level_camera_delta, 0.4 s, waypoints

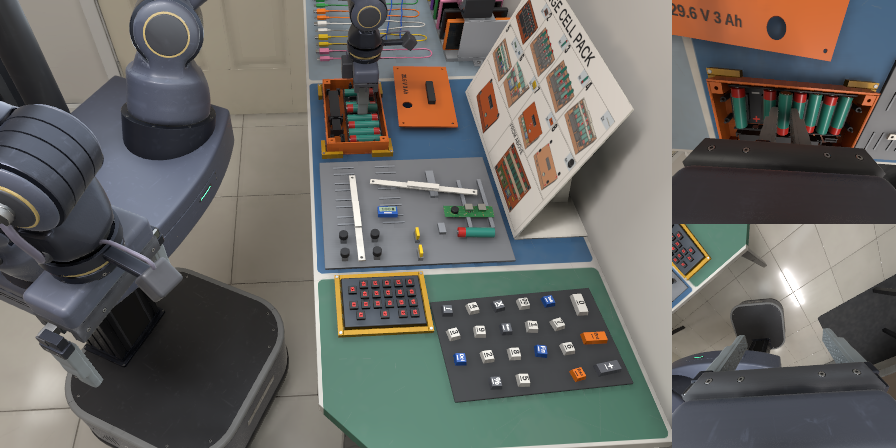R -209 500 276, 0 100 0, -40 0 -92, 110. L 61 743 936, 0 100 0, 6 0 -100, 17. Base. Camera 777, 1 77 63, 100 -1 0

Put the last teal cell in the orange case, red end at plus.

R500500500 L500491501500500500515 B500500500
